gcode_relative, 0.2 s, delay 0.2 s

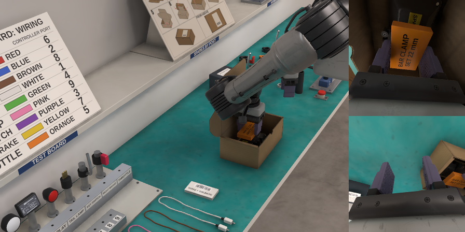R 328 -336 948, 0 0 -100, -52 85 0, 54. L 380 -119 882, 0 -2 -100, 100 3 0, 54. Base. Camera -262 1238 1816, 50 -70 -51, -83 -56 -5

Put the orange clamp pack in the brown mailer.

T2 G91 G1 X-4.6 Y-0.6 Z-3.7 A0.1 B0.1 C0.0 S65.8
